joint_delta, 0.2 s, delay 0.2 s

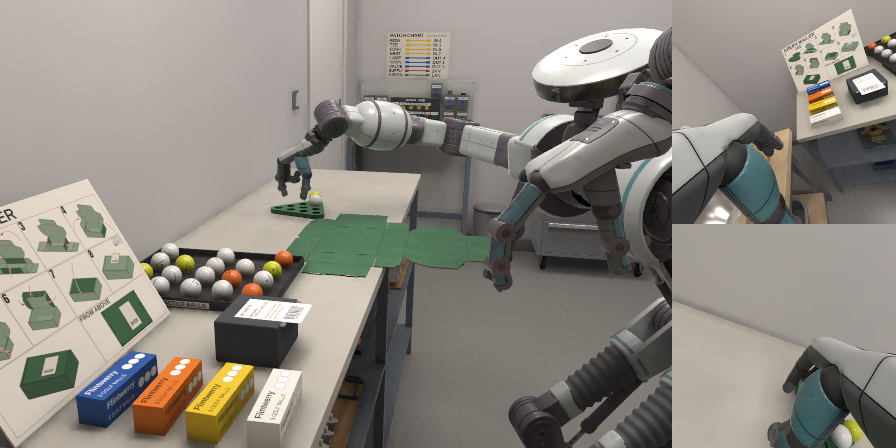R joints 119 87 -74 106 59 -81 63, 682 -644 98, 1 0 -100, 72 -69 1, 30, tips 21 23 153, 22 93 155, 9 54 92. L joints 34 80 47 121 87 -100 24, 518 521 277, 0 0 -100, -100 0 0, 119, tips 21 14 152, 30 -130 154, 6 -130 154. Torso joints 289. Base. Camera 862 1070 494, -17 -95 -28, -98 17 1

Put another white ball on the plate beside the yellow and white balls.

R554395444506472427604500t500500500i500500500m500500499 L499498500501499500500500 T502 B500500500
